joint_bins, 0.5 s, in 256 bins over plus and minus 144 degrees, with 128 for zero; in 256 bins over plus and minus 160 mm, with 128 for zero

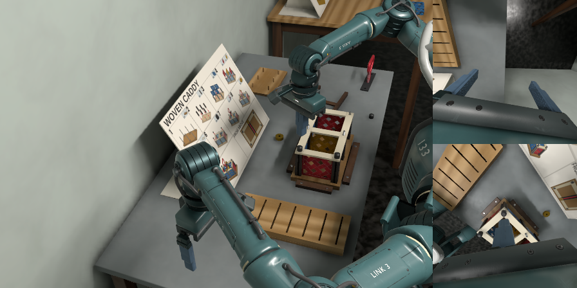R joints 114 24 -102 97 -68 85 -1, 436 -59 168, 0 0 -100, 95 -32 0, 0. L joints 130 70 -113 98 105 -103 27, 417 399 214, 0 0 -100, 0 100 0, 110. Torso joints 280. Base. Camera 27 859 954, 47 -62 -63, -83 -55 -8

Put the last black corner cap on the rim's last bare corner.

128 128 128 128 128 128 128 0 128 128 128 128 128 128 128 255 128 134 85 125
